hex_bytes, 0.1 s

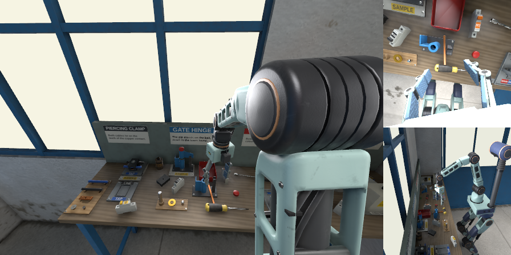R 114 490 446, -1 100 0, 93 0 38, 90. Base. Camera 1505, 0 46 89, 100 0 0

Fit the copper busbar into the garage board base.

7F97D68FF7FC7F58E8975800800800
